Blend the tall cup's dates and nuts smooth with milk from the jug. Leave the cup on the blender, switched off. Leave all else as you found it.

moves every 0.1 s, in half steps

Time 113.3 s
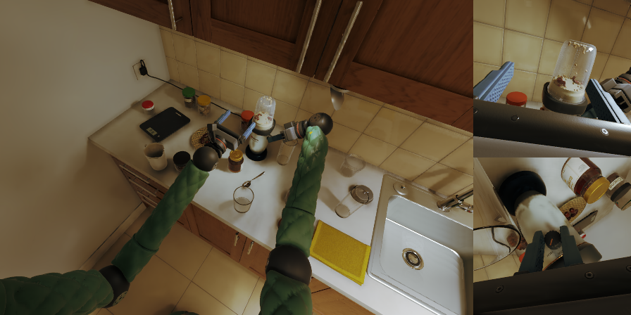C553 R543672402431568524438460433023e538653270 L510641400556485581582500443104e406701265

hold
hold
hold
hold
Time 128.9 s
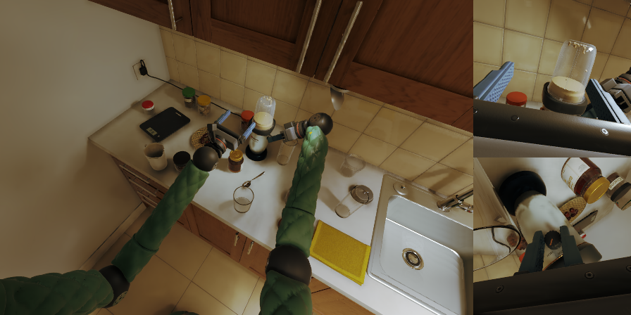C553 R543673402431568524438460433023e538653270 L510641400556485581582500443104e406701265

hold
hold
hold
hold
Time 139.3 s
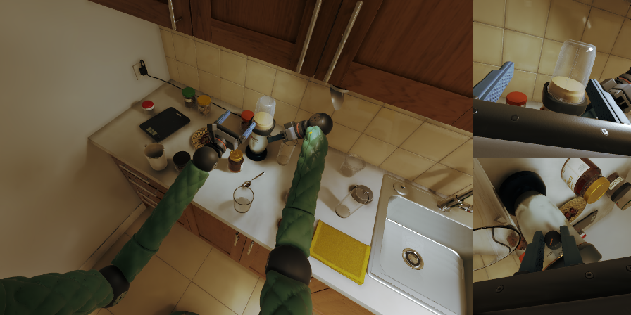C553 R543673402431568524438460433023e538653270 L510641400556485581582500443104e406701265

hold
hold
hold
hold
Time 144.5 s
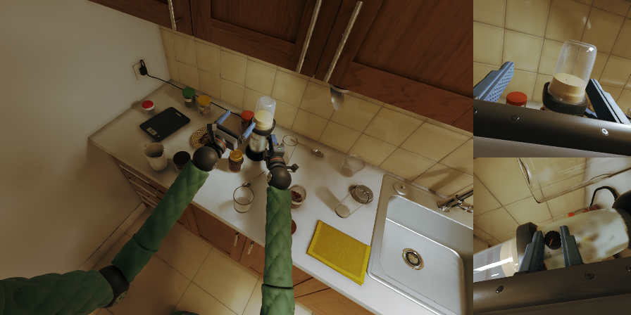C553 R544671403499507600492599493023e533689224 L509641400556485581582500443104e407701266

R499496496502500499527
hold
hold
hold
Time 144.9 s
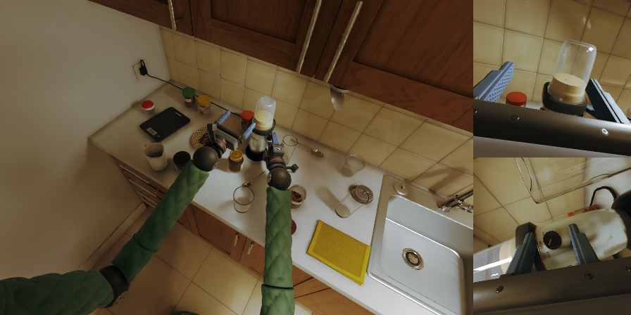C553 R544672403499507600492599493050e533689224 L510641400556485581582500443104e407701266

hold
hold
R499490496
R498492488
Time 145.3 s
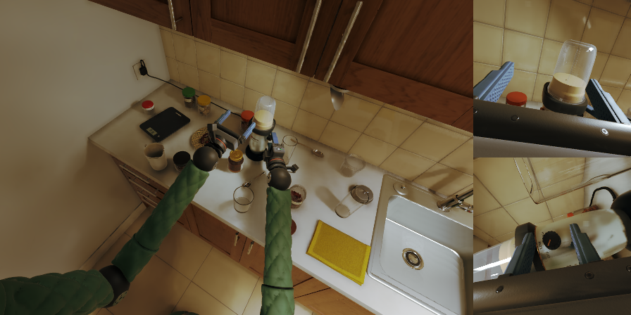C553 R545672403499507600492599493050e532689224 L510641400556485581582500443104e407701266

R496494476503498497500e508502491
R497494459e500510475
R504494442e500516462
R519478430e516514453
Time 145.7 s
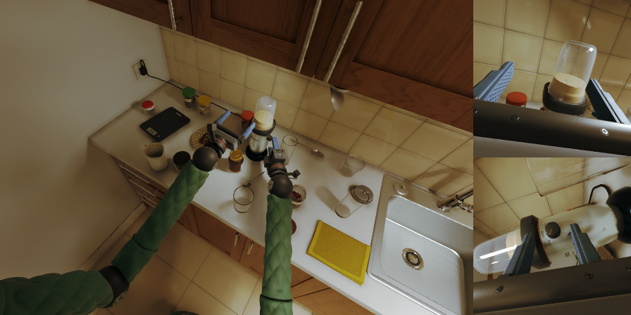C553 R545670394498506600493600494050e530692217 L509641400556485581582500443104e407701265

R533462423e533510447
R542452425e542504450
R542456435e541500459
R529464454
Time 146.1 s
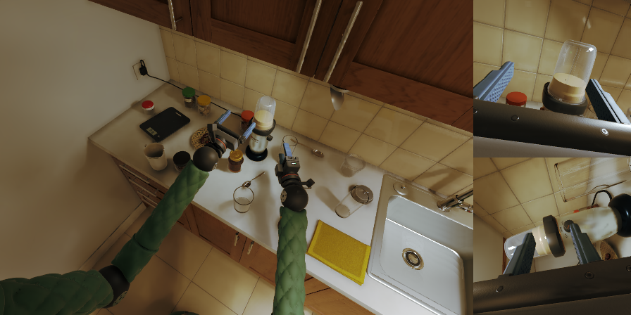C553 R553662379498506600493600494050e536695206 L510641400556485581582500443104e407701266

R516478471
R506488487
hold
hold
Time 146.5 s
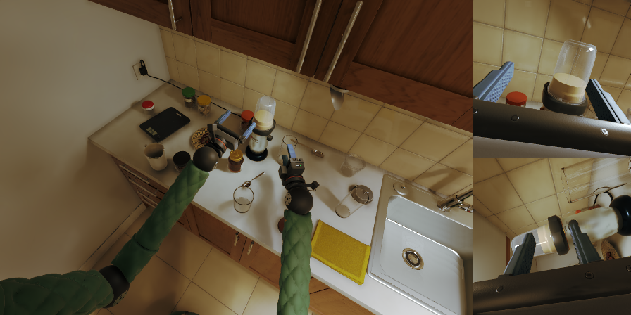C553 R555660377498506600493600494050e538695203 L510641400556485581582500443104e407701266

hold
hold
hold
R499498498
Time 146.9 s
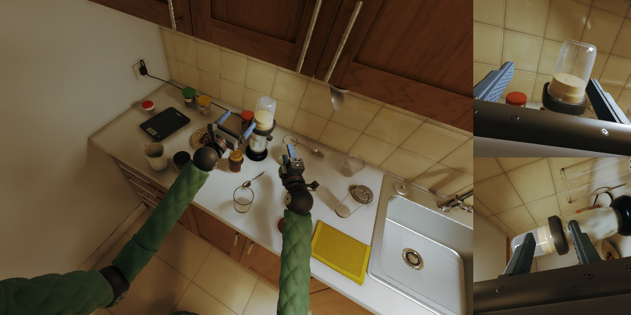C553 R555660377498506600493600494050e538695203 L510641400556485581582500443104e407701266

hold
hold
hold
hold
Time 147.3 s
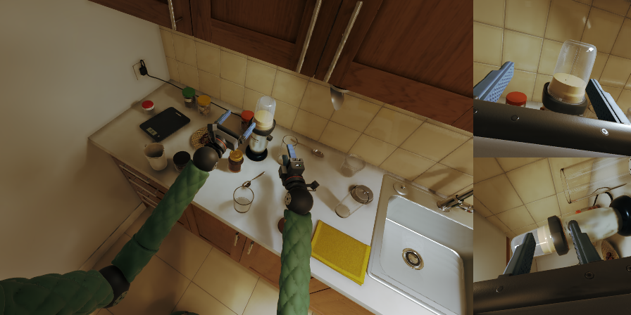C553 R555660377498506600493600494050e538695203 L510641400556485581582500443104e407701266

hold
hold
hold
hold
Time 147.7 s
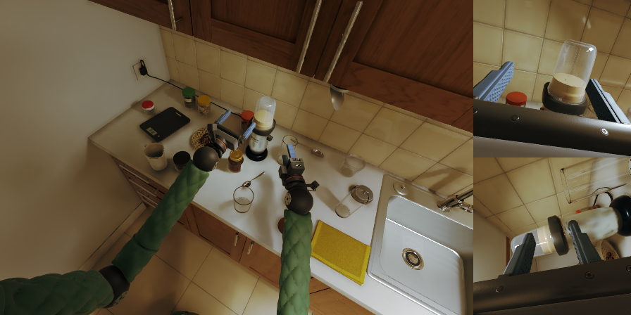C553 R555660377498506600493600494050e538695203 L510641400556485581582500443104e407701266

hold
hold
hold
hold
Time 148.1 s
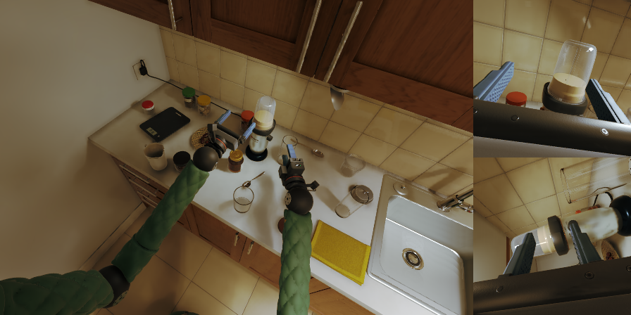C553 R555660377498506600493600494050e538695203 L510641400556485581582500443104e407701266

hold
hold
hold
hold
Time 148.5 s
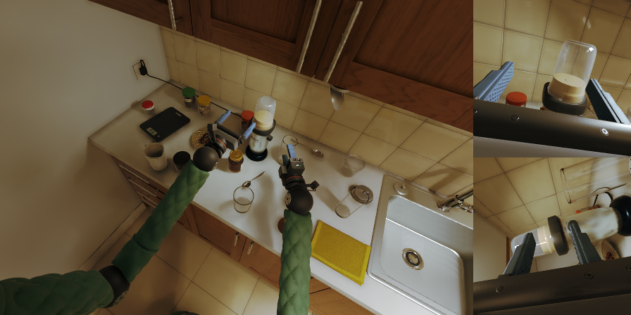C553 R555660377498506600493600494050e538695203 L510641400556485581582500443104e407701266

done
